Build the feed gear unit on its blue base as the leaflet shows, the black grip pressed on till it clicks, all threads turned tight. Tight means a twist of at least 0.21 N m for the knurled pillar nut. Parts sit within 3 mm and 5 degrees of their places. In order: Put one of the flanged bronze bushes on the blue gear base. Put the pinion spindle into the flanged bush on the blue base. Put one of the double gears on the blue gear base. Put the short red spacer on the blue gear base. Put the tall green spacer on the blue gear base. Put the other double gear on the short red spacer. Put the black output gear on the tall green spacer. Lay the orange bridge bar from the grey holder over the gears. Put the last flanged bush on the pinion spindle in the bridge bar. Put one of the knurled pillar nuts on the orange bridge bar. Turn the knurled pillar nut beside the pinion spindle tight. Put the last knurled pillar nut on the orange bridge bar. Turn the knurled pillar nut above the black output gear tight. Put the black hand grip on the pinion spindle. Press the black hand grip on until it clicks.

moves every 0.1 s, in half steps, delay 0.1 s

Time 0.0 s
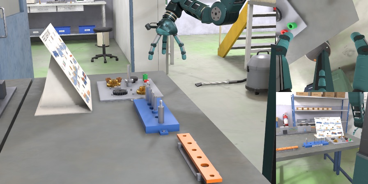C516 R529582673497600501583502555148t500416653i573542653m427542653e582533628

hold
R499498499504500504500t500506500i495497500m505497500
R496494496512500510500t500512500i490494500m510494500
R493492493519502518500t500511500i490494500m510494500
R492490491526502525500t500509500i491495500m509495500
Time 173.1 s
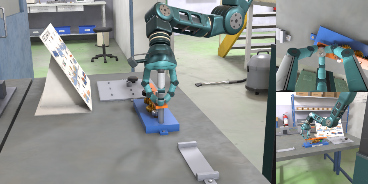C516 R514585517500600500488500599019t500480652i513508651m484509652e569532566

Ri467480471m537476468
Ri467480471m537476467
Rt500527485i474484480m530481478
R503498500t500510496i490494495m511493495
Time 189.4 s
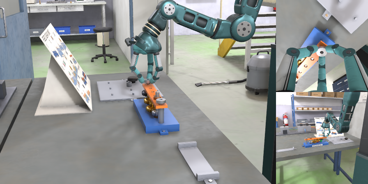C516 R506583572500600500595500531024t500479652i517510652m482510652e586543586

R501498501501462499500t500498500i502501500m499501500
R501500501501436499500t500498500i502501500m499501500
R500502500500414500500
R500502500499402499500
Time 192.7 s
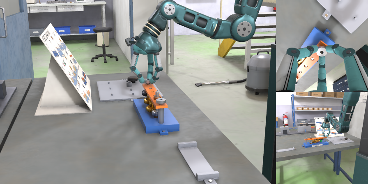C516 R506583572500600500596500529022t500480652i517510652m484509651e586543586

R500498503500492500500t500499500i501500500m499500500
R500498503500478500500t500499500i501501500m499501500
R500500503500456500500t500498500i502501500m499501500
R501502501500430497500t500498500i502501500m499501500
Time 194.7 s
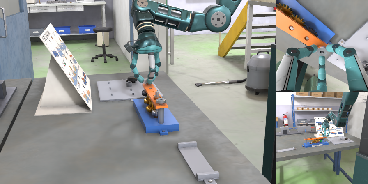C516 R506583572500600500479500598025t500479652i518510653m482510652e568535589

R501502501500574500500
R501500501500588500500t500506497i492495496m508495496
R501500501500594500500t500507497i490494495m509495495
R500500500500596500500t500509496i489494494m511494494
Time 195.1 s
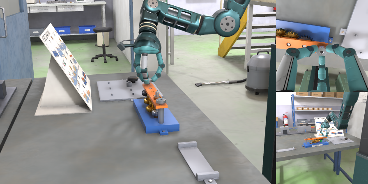C516 R506583573501600500549500587023t500479652i517510651m483510651e577540589

R501500501501596501500t500510496i488493494m512493494
R501500501501594501500t500511495i486492493m514492493
R500498500500584503500i487492493
R500498500499566501500
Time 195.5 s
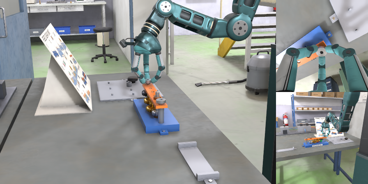C516 R506583572500600500589500545022t500480651i516509651m483510651e586542586

R499498501500538500500t500509496i490494495m512493494
R499498501
Rt500508497i491495496m510494495
Rt500509496i489494494m512493494
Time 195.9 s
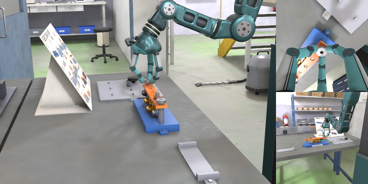C516 R506583572500600500596500529022t500480651i516509651m483510651e586543586

Rt500507497i491495495m509494495
R500498503500498500500t500502499i497498499m503498499
R500498503500494500500t500499500i501500500m499500500
R500500500500478500500t500499500i501501500
R500500500500456500500t500498500i502501500m499501500
R501500501500430500500
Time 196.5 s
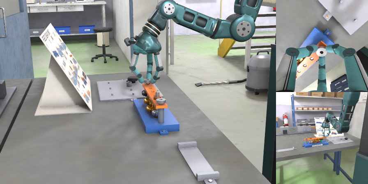C516 R506583572500600500589500545026t500478652i518510652m481511652e586542586

R501500501501410499500
R500500500500402497500
R499500499499398499500
R499500501500398500500
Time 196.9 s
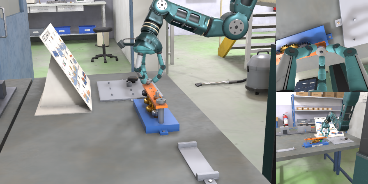C516 R506583573500600501537499593028t500477652i519511652m481511652e577539589

R499500501500402500500
R499500499499414499500i501501500m499501500
R500500500499430499500
R500498500500460500500
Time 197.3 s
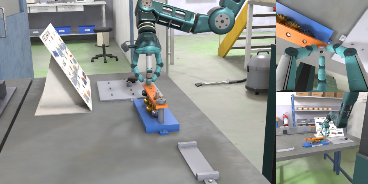C516 R506583573500600500479500598029t500477652i519511652m480511652e567535589

R500498500500486500500t500499500i502501500m499501500
hold
R500500500m499501500
R500500500500502500500t500501501i499499501m502499501
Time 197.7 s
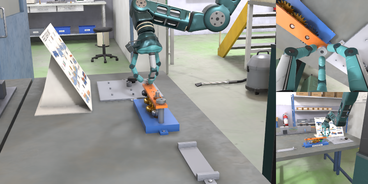C516 R506583573500600500467500594032t500476652i521512652m479512652e566534589

R500500500500504500500t500503501i497498501m503498501
R500502500500504500500t500504500m504498500
R500500500500504500500t500502499i498499499
R500500500500510500500t500506498i493496497m508496497
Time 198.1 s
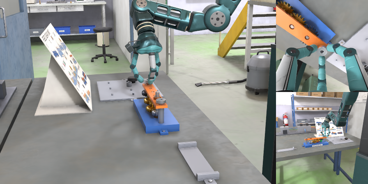C516 R506583573500600500469500595026t500478653i519511653m482510653e566534589

R500500500500530500500t500510495i487492493m513493493
R500500500500552500500t500511495i486492493m513492493
R499500501501572501500
R499498501501588501500t500510496
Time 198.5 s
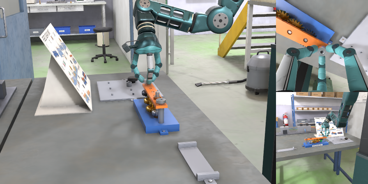C516 R506583573500600500498500600022t500480652i517510652m485509651e572537589

R499498501500596500500
R499500501499596501500t500512495i486492492m513492492
R499500501500594503500
R500498503501594501500
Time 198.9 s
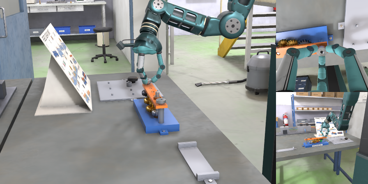C516 R506583572500600500563500577022t500480652i517510651m485509651e583541588

R500498503500584500500
R499498501500566500500
R500498503501538501500
hold
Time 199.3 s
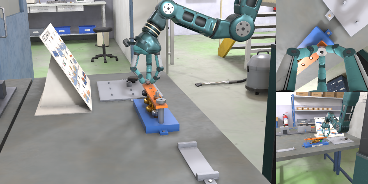C516 R506583572500600500595500532022t500480652i517510651m485509651e587543586

hold
hold
R501500501500500500500
hold
hold
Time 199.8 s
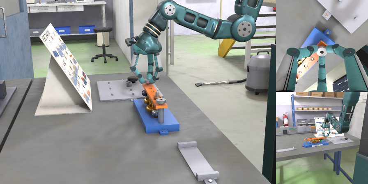C516 R506583572499600500596501529022t500480652i517510651m485509651e587543586

hold
R500500500500500500500
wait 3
R500498503501498499500t500509496i490494495m509494495
R498498504501492499500t500502499i497498499m503498499
